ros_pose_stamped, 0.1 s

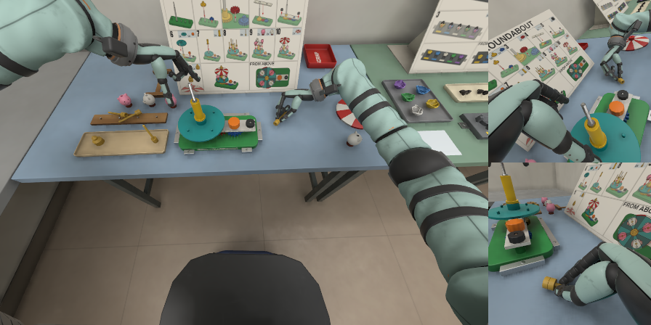R 604 -105 13, -54 46 -71, 65 76 -1, 0, tips 13 31 104, 14 44 106, 6 37 60. L 552 147 163, -20 -35 -92, -88 48 0, 59, tips 12 11 103, 13 -86 105, 5 -37 63. Base. Head 1 46. Camera 214 2 440, 47 1 -88, 2 -100 0
right_pose: {position: {x: 0.6045, y: -0.1048, z: 0.0126}, orientation: {x: -0.324, y: -0.866, z: -0.130, w: 0.358}}
right_gripper: {position: 0.0000}
right_thumb: {thumb_x: 0.0132, thumb_y: 0.0305, thumb_z: 0.1043}
right_index: {index_x: 0.0142, index_y: 0.0440, index_z: 0.1056}
right_middle: {middle_x: 0.0056, middle_y: 0.0365, middle_z: 0.0599}
left_pose: {position: {x: 0.5522, y: 0.1466, z: 0.1627}, orientation: {x: 0.498, y: -0.843, z: 0.102, w: 0.176}}
left_gripper: {position: 0.0593}
left_thumb: {thumb_x: 0.0124, thumb_y: 0.0107, thumb_z: 0.1031}
left_index: {index_x: 0.0132, index_y: -0.0858, index_z: 0.1049}
left_middle: {middle_x: 0.0052, middle_y: -0.0366, middle_z: 0.0627}
base: {forward: 0.0000, left: 0.0000, turn_left: 0.000}
head: {pan: 0.017, tilt: 0.803}

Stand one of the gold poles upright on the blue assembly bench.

right_pose: {position: {x: 0.6049, y: -0.1047, z: 0.0365}, orientation: {x: -0.327, y: -0.874, z: -0.125, w: 0.338}}
right_thumb: {thumb_x: 0.0133, thumb_y: 0.0355, thumb_z: 0.1028}
right_index: {index_x: 0.0148, index_y: 0.0388, index_z: 0.1035}
right_middle: {middle_x: 0.0056, middle_y: 0.0365, middle_z: 0.0570}
left_pose: {position: {x: 0.5521, y: 0.1467, z: 0.1629}, orientation: {x: 0.498, y: -0.843, z: 0.102, w: 0.176}}
left_gripper: {position: 0.0597}
left_thumb: {thumb_x: 0.0123, thumb_y: 0.0104, thumb_z: 0.1037}
left_index: {index_x: 0.0132, index_y: -0.0890, index_z: 0.1036}
left_middle: {middle_x: 0.0050, middle_y: -0.0363, middle_z: 0.0632}
base: {forward: 0.0000, left: -0.0001, turn_left: 0.000}
